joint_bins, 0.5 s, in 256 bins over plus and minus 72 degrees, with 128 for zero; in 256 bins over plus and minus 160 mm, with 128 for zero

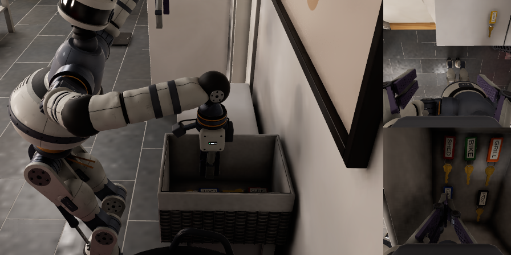R joints 160 59 51 77 -65 -99 9, 428 -418 76, 0 7 -100, 5 -100 -7, 0. L joints 162 31 97 94 -41 -115 77, 279 122 247, 0 0 -100, 0 -100 0, 120. Torso joints 382. Camera 397 -1215 725, -1 83 -55, 100 2 0

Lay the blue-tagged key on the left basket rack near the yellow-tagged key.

128 128 128 128 128 128 128 83 128 128 128 128 128 128 128 255 128
